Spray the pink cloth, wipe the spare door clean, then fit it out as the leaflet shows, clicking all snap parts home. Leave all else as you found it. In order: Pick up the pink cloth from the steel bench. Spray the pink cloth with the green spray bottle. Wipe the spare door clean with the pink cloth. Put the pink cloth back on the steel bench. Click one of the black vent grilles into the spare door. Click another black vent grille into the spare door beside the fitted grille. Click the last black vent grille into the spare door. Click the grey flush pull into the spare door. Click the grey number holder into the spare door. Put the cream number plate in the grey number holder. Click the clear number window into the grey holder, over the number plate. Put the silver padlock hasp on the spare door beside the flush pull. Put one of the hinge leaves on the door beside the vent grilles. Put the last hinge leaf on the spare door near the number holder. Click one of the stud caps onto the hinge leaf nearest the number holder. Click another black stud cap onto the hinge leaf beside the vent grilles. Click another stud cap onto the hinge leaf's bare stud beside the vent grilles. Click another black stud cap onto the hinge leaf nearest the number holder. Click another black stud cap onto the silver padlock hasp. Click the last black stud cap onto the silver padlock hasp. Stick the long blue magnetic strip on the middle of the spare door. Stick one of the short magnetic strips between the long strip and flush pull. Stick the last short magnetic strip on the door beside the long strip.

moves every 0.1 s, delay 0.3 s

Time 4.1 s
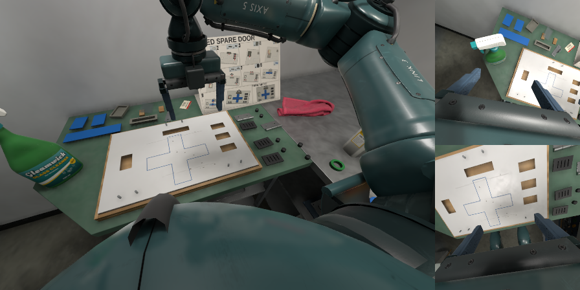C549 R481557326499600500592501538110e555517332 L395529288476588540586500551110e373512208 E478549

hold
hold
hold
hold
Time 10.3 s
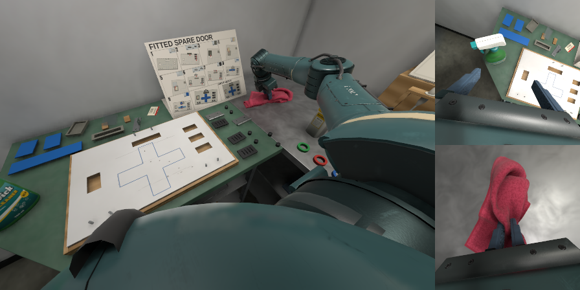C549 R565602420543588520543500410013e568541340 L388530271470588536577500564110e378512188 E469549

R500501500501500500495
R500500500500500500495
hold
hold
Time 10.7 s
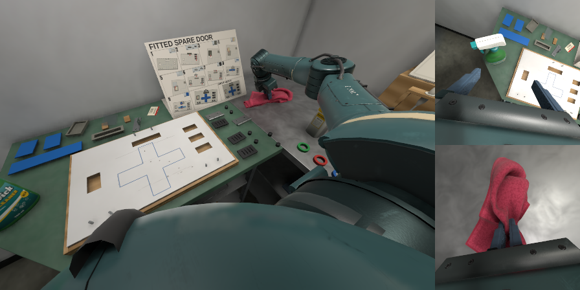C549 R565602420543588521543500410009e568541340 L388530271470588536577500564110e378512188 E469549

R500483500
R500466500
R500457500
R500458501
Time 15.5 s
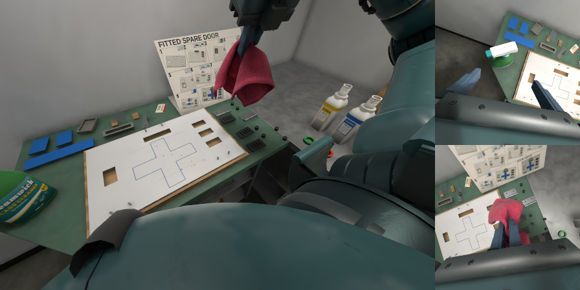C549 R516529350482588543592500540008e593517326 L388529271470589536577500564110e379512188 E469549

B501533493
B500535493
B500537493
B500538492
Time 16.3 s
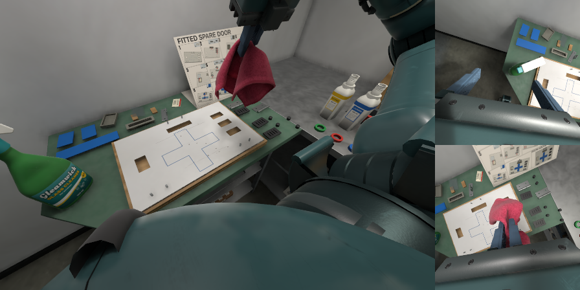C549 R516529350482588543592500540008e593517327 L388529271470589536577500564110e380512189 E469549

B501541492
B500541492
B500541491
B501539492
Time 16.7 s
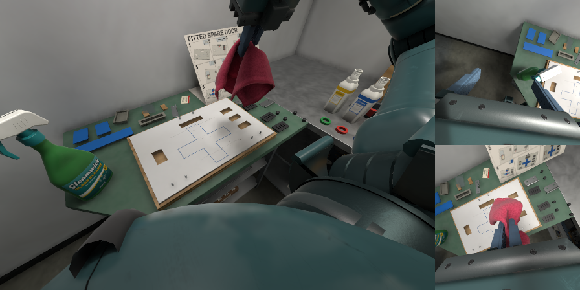C549 R516529350481588543591500540008e594517327 L388529271470589536577500564110e380512189 E469549

B501539492
B501538492
B500538492
B500536493
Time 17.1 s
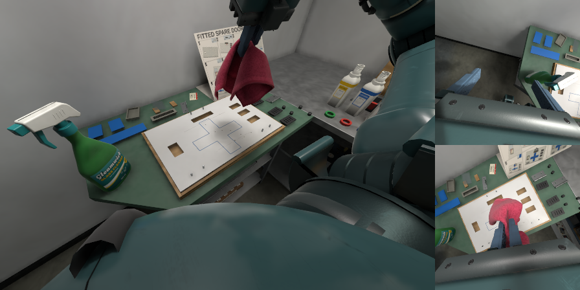C549 R516529350481588543591500540008e594517326 L388529271470588536577500564110e380512189 E469549

B500535493
B501533493
B501531494
B501529495
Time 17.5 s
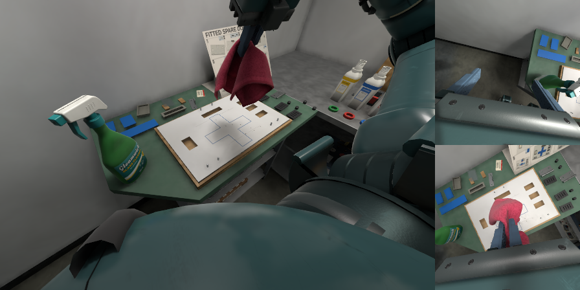C549 R516529350481588543591500541008e593517326 L388529271470589536577500564110e379512189 E469549

B500527495
B500525495
B500522495
B500519496
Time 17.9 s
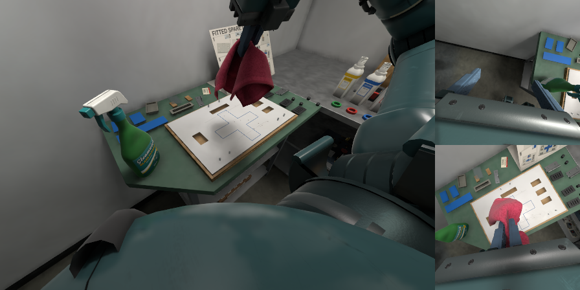C549 R516529350481588543591500541008e593517326 L388529271470589536577500564110e379512189 E469549

B500517496
B500514497
B501512498
B501509498
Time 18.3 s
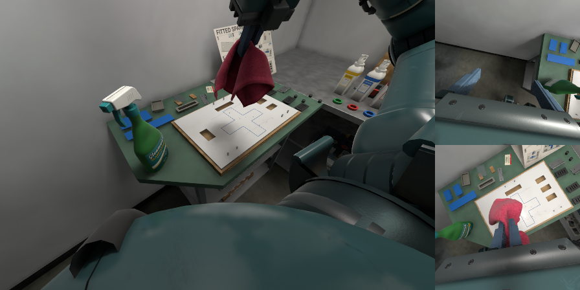C549 R516529350481588543591500541008e593517326 L388529271470589536577500564110e379512188 E469549

B500506499
hold
hold
hold
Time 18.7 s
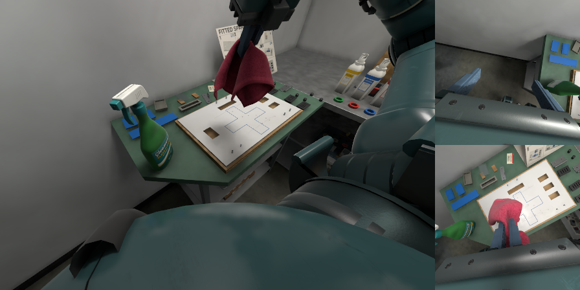C549 R516529350481589543591500541008e592517325 L388530271470589536577500564110e378512188 E469549

hold
hold
hold
hold
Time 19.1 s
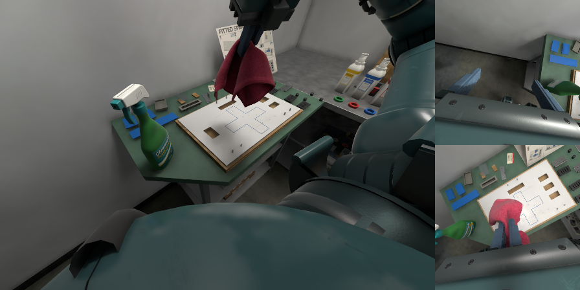C549 R516529350481589543591500541008e592517325 L388529271470589536577500564110e378512188 E469549

hold
hold
hold
hold
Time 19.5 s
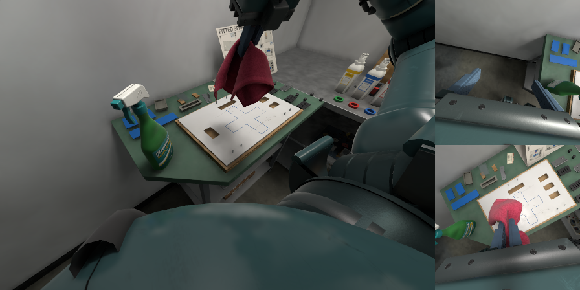C549 R516529350481588543591500541008e592517325 L388529271470589536577500564110e378512188 E469549

hold
hold
hold
hold
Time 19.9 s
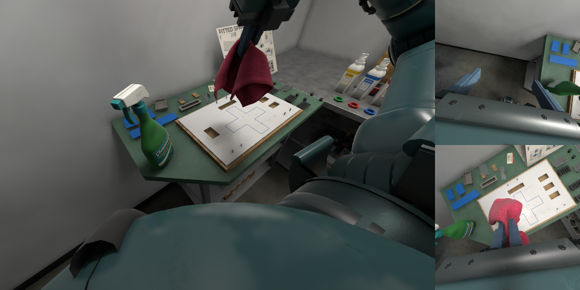C549 R516529350481588543591500541008e592517325 L388529271470589536577500564110e378512188 E469549

hold
hold
hold
hold
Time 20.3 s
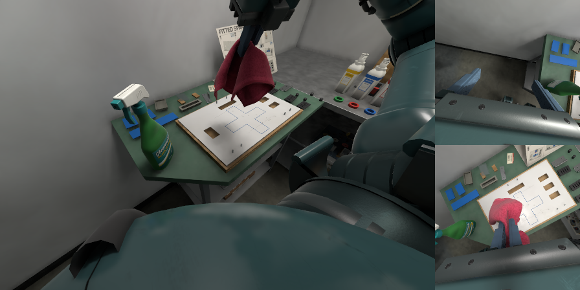C549 R516529350481588543591500541008e592517325 L388529271470588536577500564110e378512188 E469549

hold
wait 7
L505494507495497495500
L511490514489494491500
L515494520487492489500
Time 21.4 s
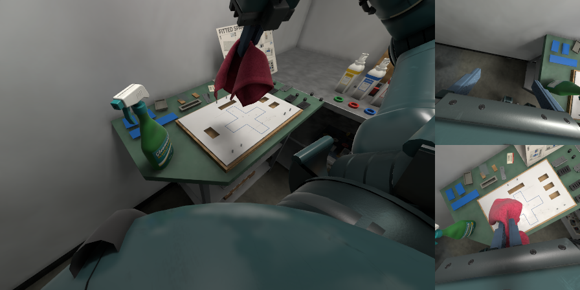C549 R516529350481588543591500541008e592517325 L388529271470588536577500564110e378512188 E469549

L516500522487492488500
L517504523488492487500
L517506523489492487500
L518508523489492487500
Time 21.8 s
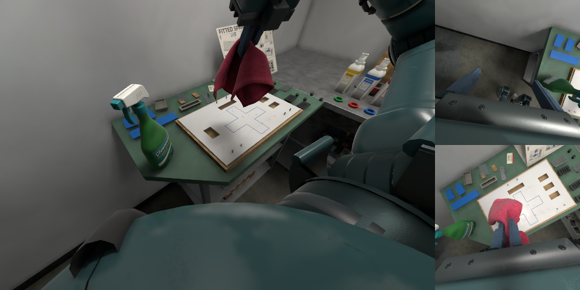C549 R516529350481588543591500541008e592517325 L392527277480596520571500571110e379505199 E469549

L518508522489492487500e509493534
L518508523490492487500
L518508523490492486500
L518509523491492486500
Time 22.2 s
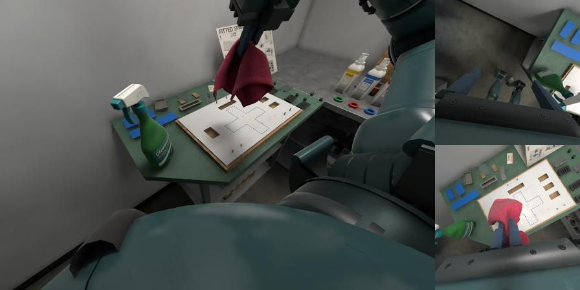C549 R516529350481588543591500541008e592517325 L400530287498600502562500578110e382500215 E469549

L519509523491492486500
L520509523492492485500
L519509523492493485500
L519509522493493485500
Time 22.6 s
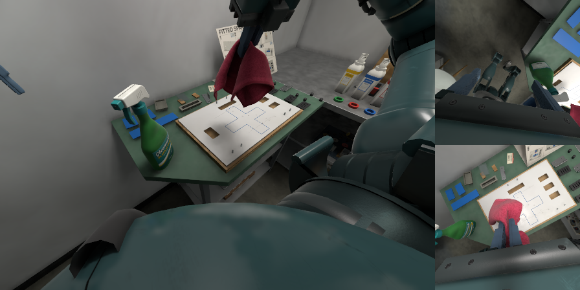C549 R516530350481588543591500541008e592517325 L407534297519598488552500585110e385500230 E469549

L520510522493492485500
L520510523493492484500
L520510523494492484500
L520510522494492484500e509516520
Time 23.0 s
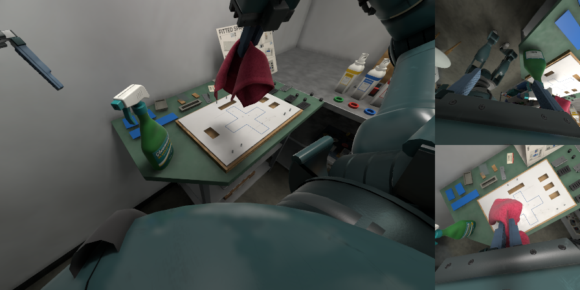C549 R516530350481588543591500541008e592517325 L416538306542589481542500591110e389505243 E469549

L521509521495492484500
L522510521495492484500
L522511520496492483500
L523512516496492483500
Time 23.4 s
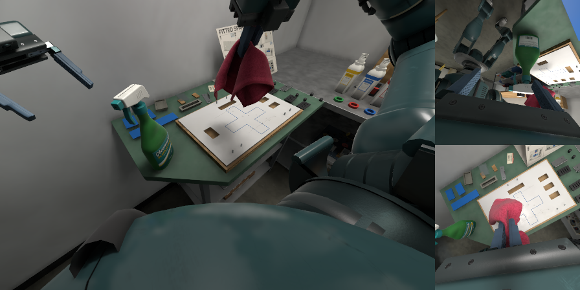C549 R516530350481588543591500541008e592517325 L424542316563574479531500595110e393513253 E469549

L523511511497493484500
L515506506498495490500
hold
hold
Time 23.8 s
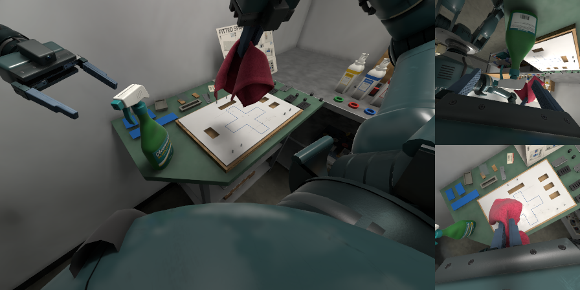C549 R516530350481589543591500541008e592517325 L434547324582555483520500598110e395522258 E469549

hold
R501493480498499499500 L505514500
R501486458495497498500 L511526499500499500500
R497488447494496497500 L517529497
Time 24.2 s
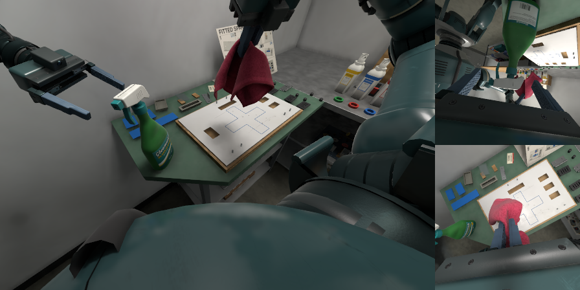C549 R516530350481588543591500541008e592517325 L437547325585550485517500599110e394525258 E469549

R493494445493496497500 L521523497500499500500e496505496
R489500445493496497500 L527514497e498501497
R485502446494495497500 L529504496
R478504448494495497500e473473503 L526500495
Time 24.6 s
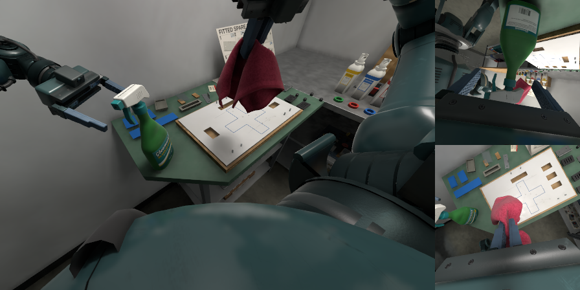C549 R515526333482591536590500545008e590513325 L442557324586550486516500599110e392529257 E469549

R473505451493495497500e466470502 L521499496
R467506454493495496500e458470502 L512499498
R463507458493495497500e452473502
R458508463494495497500e447477501
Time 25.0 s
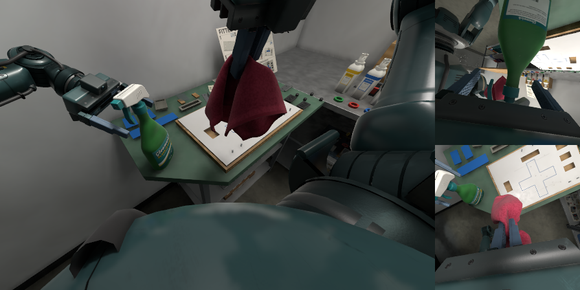C549 R508527311485595528587500550008e581504326 L453559322585550486516500599110e391529256 E469549

R455508468494495497500e445481499
R452509473494495497500e443487497
R450509477494496497500e444492495
R448508482494496497500e444497494
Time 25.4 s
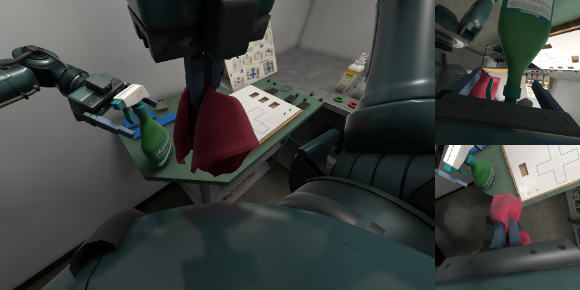C549 R493529294489598519583499555008e562492327 L455559322585550486516500599110e392529256 E469549

R447508486494495497500e447501492 L500500500
R446508489494495497500e448505491
R446508491495495497500e449508488
R446508491495495497500e450509485
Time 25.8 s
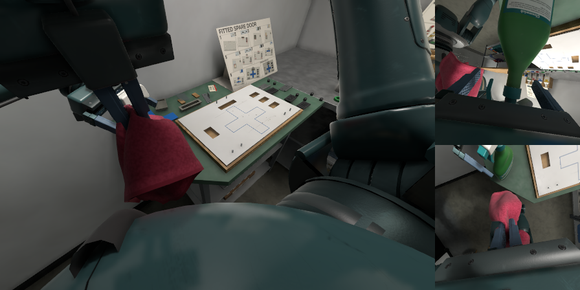C549 R472533285494599510580499560008e538487325 L455559322586550486516500599110e392529256 E469549

R450507491495495497500
R468504494
R488502499
R498501501
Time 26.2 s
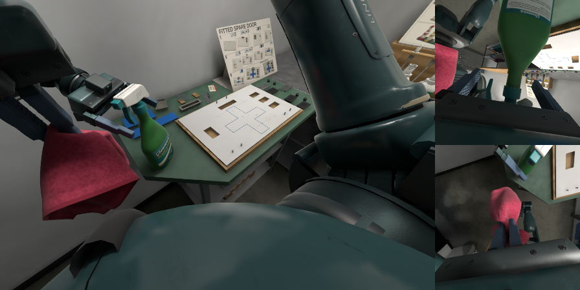C549 R450536280499600502576500565008e516490319 L455559322586550486516500599110e392529256 E469549

R500501500500499500500
hold
hold
hold
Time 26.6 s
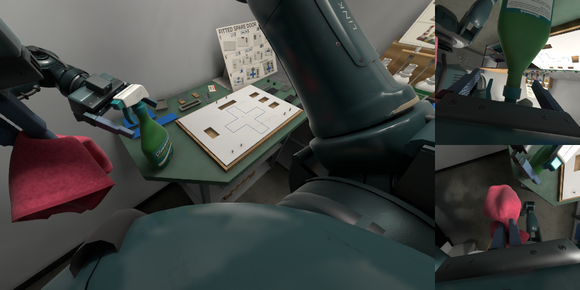C549 R444537279499600500575500566008e509492316 L455559322585550486516500599110e391529256 E469549

hold
hold
hold
hold
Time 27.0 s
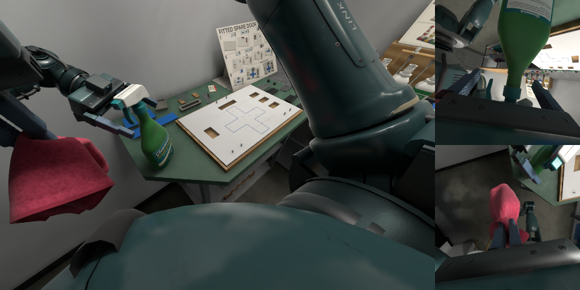C549 R444537279500600500575500566008e509492316 L455559322586550486516500599110e392529256 E469549

hold
hold
hold
hold
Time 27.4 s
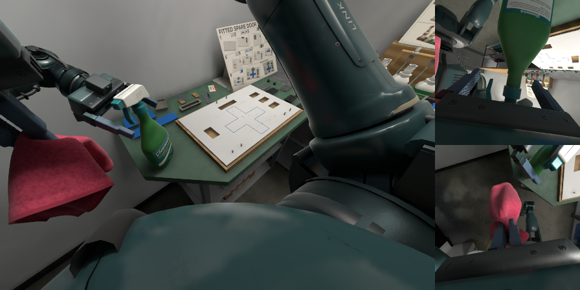C549 R444537279500600500575500566008e509492316 L455559322586550486516500599110e392529256 E469549

hold
hold
hold
hold
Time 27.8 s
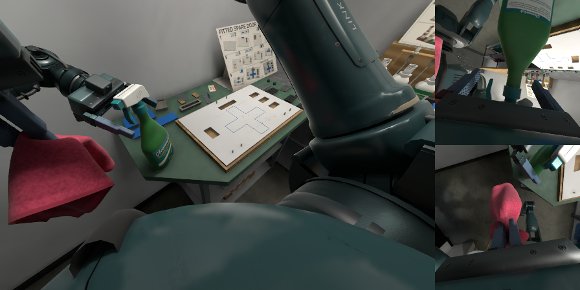C549 R444537279500600500575500566008e509492316 L455559322586550486516500599110e392529256 E469549

hold
hold
hold
hold
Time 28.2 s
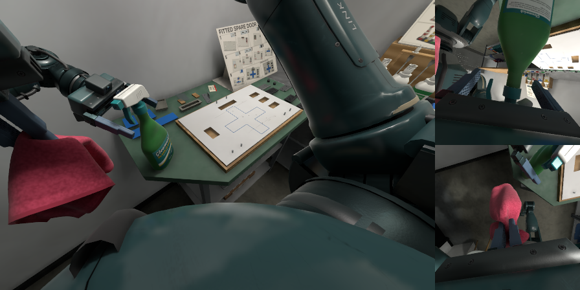C549 R444537279500600500575500566008e509492316 L455559322586550486516500599110e392529256 E469549

hold
hold
hold
hold
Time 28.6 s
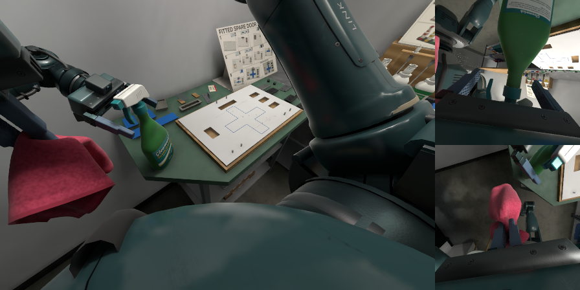C549 R444537279500600500575500566008e509492316 L455559322586550486516500599110e392529256 E469549

hold
hold
hold
hold
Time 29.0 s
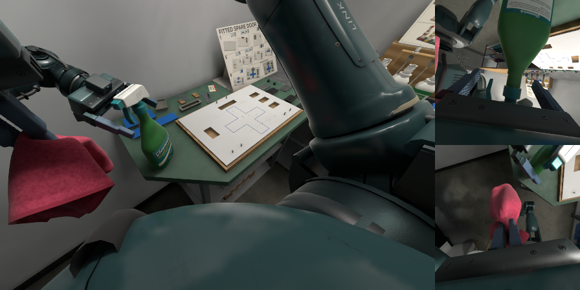C549 R444537279500600500575500566008e509492316 L455559322586550486516500599110e392529256 E469549

hold
hold
hold
L500500500500499500460
L500500500500499500460
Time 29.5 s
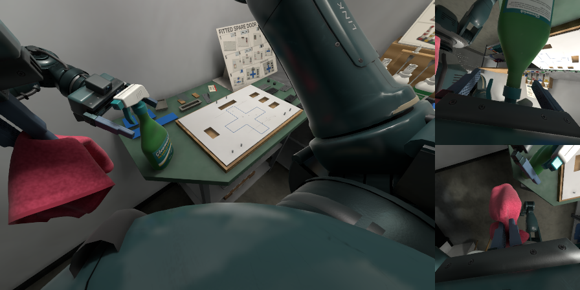C549 R444537279500600500575500566008e509492316 L455559322586550486516500599110e392529256 E469549

L500500500500500500460
L500500500500500500460
L500500500500500500460
L500500500500500500463
hold
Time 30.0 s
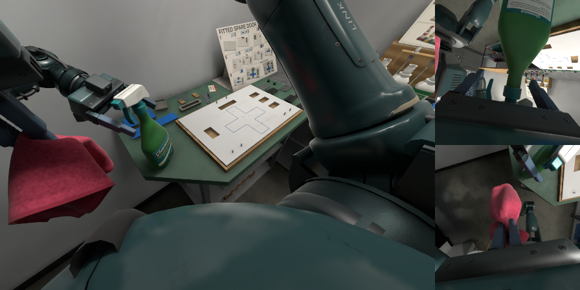C549 R444537279500600500575500566008e509492316 L455559322586550487515500599092e391529256 E469549

hold
hold
hold
L500500499499500500514
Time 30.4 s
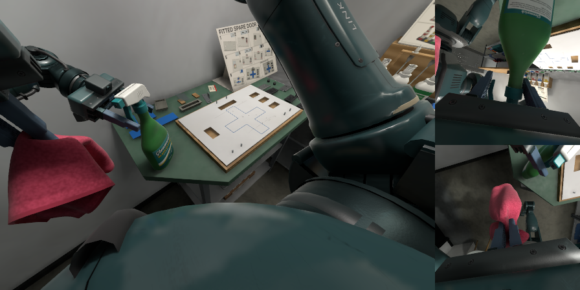C549 R444537279500600500575500566008e509492316 L455559322586550487515500599059e391529256 E469549

hold
hold
hold
L500500501500500500479
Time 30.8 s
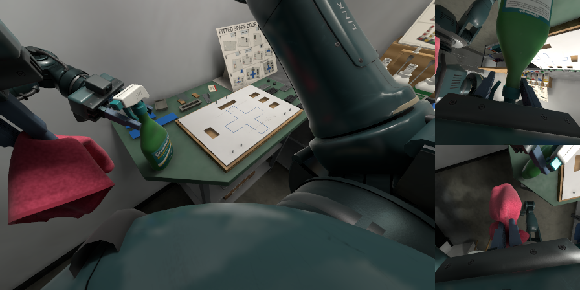C549 R444537279500600500575500566008e509492316 L455559322586550487515499599054e391529256 E469549

hold
hold
hold
L500499499499500501514
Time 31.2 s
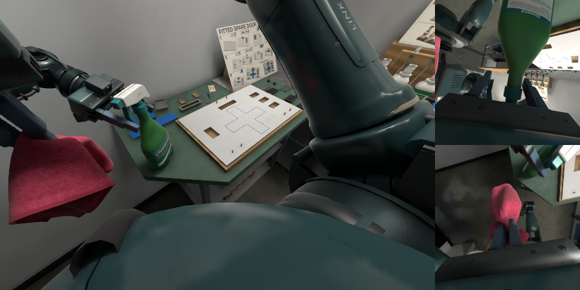C549 R444537279500600500575500566008e509492316 L455559322586550487515500599064e391529256 E469549

hold
hold
hold
L500500501500500500480
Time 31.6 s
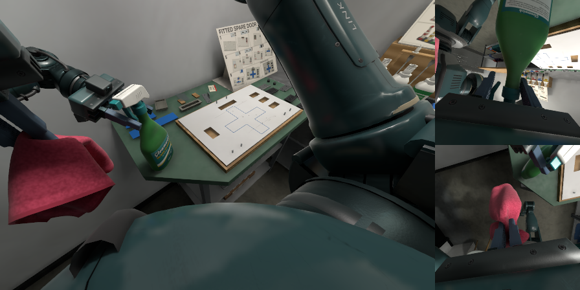C549 R444537279500600500575500566008e509492316 L455559322586550487515499599057e391529256 E469549

hold
hold
hold
hold
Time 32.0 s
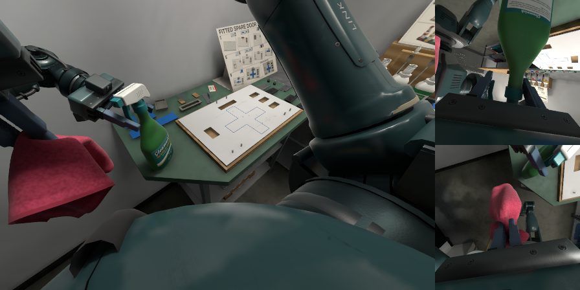C549 R444537279500600500575500566008e509492316 L455559322585550487515500599059e391529256 E469549

hold
L500499499499500500492
hold
L500499499499500500540
L500499500499500500540
L500499500499500500540
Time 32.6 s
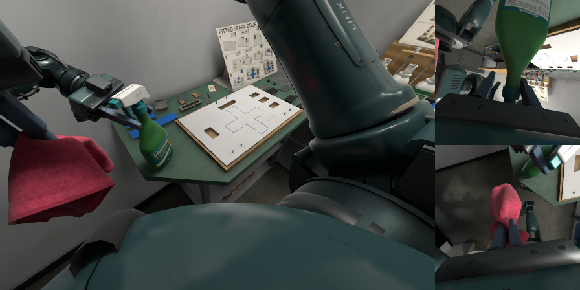C549 R444537279500600500575500566008e509492316 L455559322586550487515499599052e391529256 E469549

L500499500499500500540
L500499500499500500540
L500501500499500500538
hold
hold
